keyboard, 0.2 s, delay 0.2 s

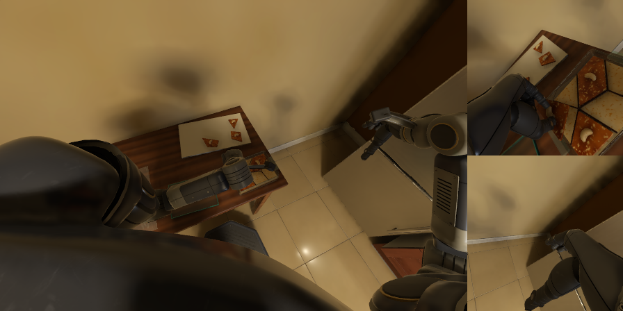R 400 383 275, 3 100 8, 40 -8 91, 96, tips 15 -12 123, 21 106 124, 4 106 125, -13 107 122, -28 104 102. L 12 584 279, -1 100 0, 11 0 -99, 8, tips 15 -29 124, 15 -61 125, 6 -44 66, -10 -42 59, -22 -41 54. Base. Head 20 60. Camera 799, 0 87 50, 100 0 0

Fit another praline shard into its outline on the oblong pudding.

L> d1 f9 x8
